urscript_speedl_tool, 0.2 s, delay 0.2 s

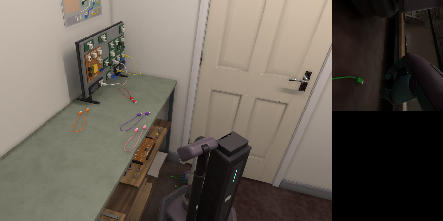R 236 1564 1417, -58 74 33, -63 -15 -77, 9, tips 15 30 124, 15 64 125, 7 43 72, -10 40 64, -21 39 58. Base. Camera 1667, 4 53 85, 100 -7 0

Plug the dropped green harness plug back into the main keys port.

speedl(in_tool([0.024, 0.013, 0.059, -0.03, -0.04, -0.15]), a=5)
rq_move(219)
set_thumb([0.000, 0.000, 0.000])
set_index([0.000, 0.000, 0.000])
set_middle([0.000, 0.000, 0.000])
set_ring([0.000, 0.000, 0.000])
set_little([0.000, 0.000, 0.000])
set_base([0.000, 0.000, 0.00])
